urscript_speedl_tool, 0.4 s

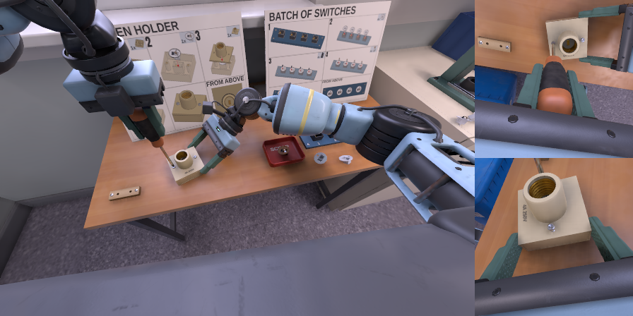R -114 398 258, -71 57 -42, -51 1 86, 86. L -176 243 223, 1 100 -1, 98 0 18, 29. Camera 424, 0 84 54, 100 0 0

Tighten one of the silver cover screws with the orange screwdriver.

speedl(in_tool([0.000, 0.000, 0.000, 0.00, 0.00, 0.00]), a=5) # right
rq_move(77) # right
speedl(in_tool([-0.001, -0.005, 0.000, 0.00, 0.01, 2.10]), a=5) # left
rq_move(252) # left
